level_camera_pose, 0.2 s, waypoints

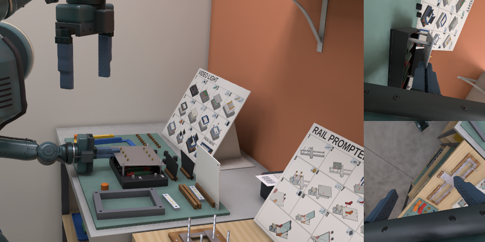R -156 176 869, 0 100 0, 37 0 93, 110. L -184 550 1525, 95 5 32, 5 -100 2, 2. Base. Camera 620, 1 28 96, 100 -4 0
R461544467500600500537500593110 L454638631595505532505400502002 B500500500

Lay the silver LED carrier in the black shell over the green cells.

L454638631595505532505400502000
